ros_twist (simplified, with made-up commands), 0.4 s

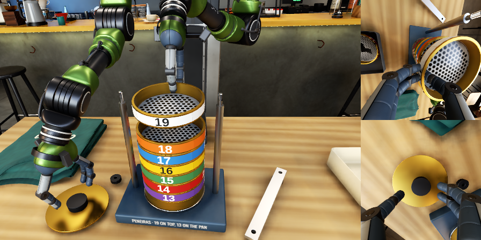R 640 -247 64, -5 2 -100, -90 43 6, 66, tips 0 -42 146, 12 41 146, -12 41 147. L 501 -5 288, 21 0 -98, 98 0 21, 0, tips 0 7 145, 12 -7 146, -12 -7 146. Base. Camera 1022 82 485, -87 -12 -48, -12 99 -3

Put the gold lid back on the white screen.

right_twist: {linear: {x: -0.002, y: 0.001, z: 0.001}, angular: {x: 0.00, y: -0.01, z: 0.00}}
right_gripper: {position: 0.067}
right_thumb: {thumb_x: 0.000, thumb_y: 0.000, thumb_z: 0.000}
right_index: {index_x: 0.000, index_y: 0.000, index_z: 0.000}
right_middle: {middle_x: 0.000, middle_y: 0.000, middle_z: 0.000}
left_twist: {linear: {x: -0.003, y: 0.001, z: 0.000}, angular: {x: 0.00, y: 0.00, z: 0.00}}
left_gripper: {position: 0.000}
left_thumb: {thumb_x: 0.000, thumb_y: 0.000, thumb_z: 0.000}
left_index: {index_x: 0.000, index_y: 0.000, index_z: 0.000}
left_middle: {middle_x: 0.000, middle_y: 0.000, middle_z: 0.000}
cmd_vel: {linear: {x: 0.000, y: 0.000}, angular: {z: 0.000}}
